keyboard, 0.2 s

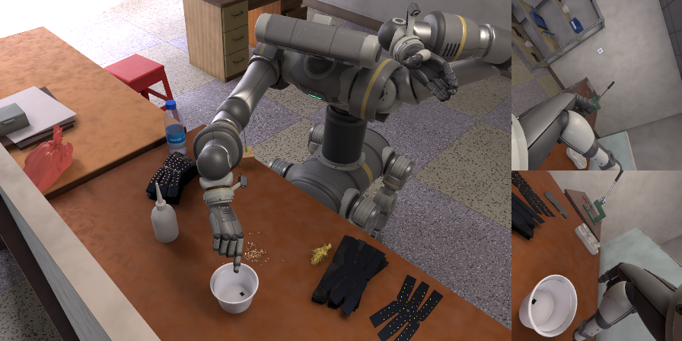R -65 751 586, -18 94 -30, 50 -18 -85, 55, tips 13 -7 104, 12 85 105, 5 36 62, -8 34 55, -18 33 50. L 336 406 751, -39 -14 -91, -86 -30 41, 81, tips 13 10 103, 18 -89 104, 3 -89 105, -11 -90 102, -24 -88 86. Camera 1687, 0 65 76, 100 0 0

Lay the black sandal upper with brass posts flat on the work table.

R> a23 r24 w7 k2 e1
